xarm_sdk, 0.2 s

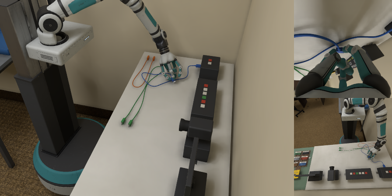R 636 295 35, 50 -31 -81, 68 -43 59, 49, tips 0 28 100, 9 -2 146, 20 28 147, -20 28 147, -21 -14 149. Base. Camera 978 -991 1012, -28 70 -66, 93 37 0
arm.set_servo_cartesian([635.8, 294.7, 35.3, 143.7, -0.1, 57.9])
arm.set_gripper_position(262)
arm.move_thumb(0.0, 27.9, 100.4)
arm.move_index(9.3, -2.2, 145.7)
arm.move_middle(20.3, 28.0, 146.5)
arm.move_ring(-20.4, 28.0, 146.7)
arm.move_little(-21.1, -14.0, 148.9)
base.move(0.0, 0.0, 0.0)

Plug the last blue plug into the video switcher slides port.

arm.set_servo_cartesian([634.7, 294.0, 32.6, 144.1, -0.2, 57.0])
arm.set_gripper_position(263)
arm.move_thumb(0.0, 27.5, 100.0)
arm.move_index(-1.6, -2.9, 140.0)
arm.move_middle(19.8, 27.8, 146.0)
arm.move_ring(-20.3, 27.8, 146.7)
arm.move_little(-10.7, -11.0, 144.6)
base.move(0.1, 0.0, 0.0)
